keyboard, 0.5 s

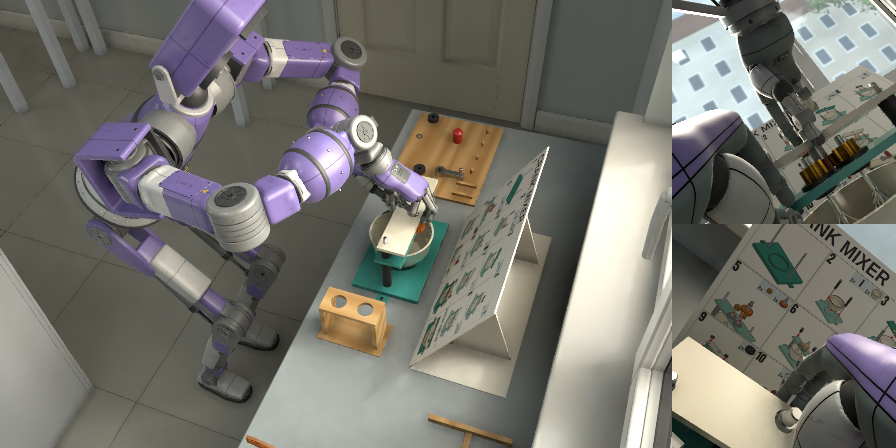R 59 1133 1026, 0 100 -1, 92 0 -38, 53, tips 15 11 125, 23 79 126, 6 79 125, -10 43 55. L 32 1173 1098, 62 61 -48, -49 79 38, 0, tips 15 -37 124, 16 -57 126, 6 -44 74, -10 -41 66. Base. Camera 1287, -6 75 66, 100 8 0

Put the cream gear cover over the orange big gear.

R> z12 thumb -1 -26 3 index 0 15 1 middle 0 16 2
